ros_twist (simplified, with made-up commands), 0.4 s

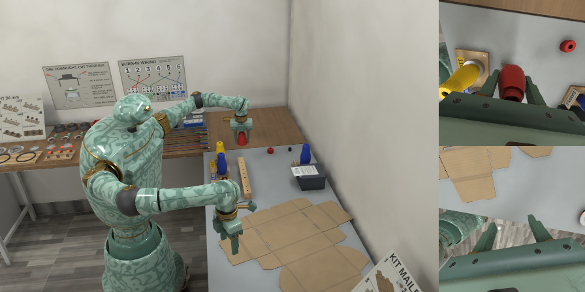R 639 -320 181, 1 0 -100, 73 -68 0, 66. L 464 453 127, 0 0 -100, 96 27 0, 51. Base. Camera 941 -1133 1045, -31 81 -49, 94 32 -6

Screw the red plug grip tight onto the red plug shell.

right_twist: {linear: {x: 0.000, y: 0.000, z: 0.000}, angular: {x: 0.00, y: 0.00, z: 0.00}}
right_gripper: {position: 0.066}
left_twist: {linear: {x: -0.002, y: -0.203, z: 0.066}, angular: {x: 0.01, y: -0.01, z: 1.33}}
left_gripper: {position: 0.041}
cmd_vel: {linear: {x: 0.000, y: 0.000}, angular: {z: 0.000}}
